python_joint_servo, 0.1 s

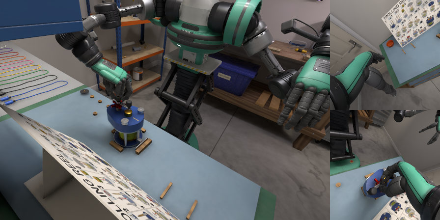R joints 83 18 -78 57 115 -89 -87, 517 -21 190, -2 3 -100, -57 82 3, 18, tips 16 30 124, 23 62 125, 6 64 125, -10 41 56, -22 42 51. L joints 7 50 38 121 61 -103 4, 389 448 307, 0 0 -100, -100 0 0, 96, tips 15 12 123, 21 -106 124, 4 -106 125, -13 -107 122, -28 -104 102. Torso joints 290. Base. Camera 857 358 525, -70 -38 -60, -56 82 12
right.servo_j([1.457, 0.312, -1.364, 0.995, 2.016, -1.553, -1.518])
right.gripper.move(0.018)
right.move_thumb(0.016, 0.030, 0.124)
right.move_index(0.023, 0.062, 0.125)
right.move_middle(0.006, 0.064, 0.125)
right.move_ring(-0.010, 0.041, 0.056)
right.move_little(-0.022, 0.042, 0.051)
left.servo_j([0.119, 0.874, 0.671, 2.119, 1.059, -1.802, 0.061])
left.gripper.move(0.096)
left.move_thumb(0.015, 0.012, 0.123)
left.move_index(0.021, -0.106, 0.124)
left.move_middle(0.004, -0.106, 0.125)
left.move_ring(-0.013, -0.107, 0.122)
left.move_little(-0.028, -0.104, 0.102)
torso.move(0.290)
base.move(0.000, 0.000, 0.000)

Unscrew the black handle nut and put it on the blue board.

right.servo_j([1.457, 0.395, -1.376, 1.121, 2.018, -1.428, -1.348])
right.gripper.move(0.021)
right.move_index(0.023, 0.064, 0.126)
right.move_middle(0.006, 0.066, 0.125)
right.move_little(-0.021, 0.042, 0.051)
left.servo_j([0.119, 0.874, 0.672, 2.120, 1.060, -1.803, 0.062])
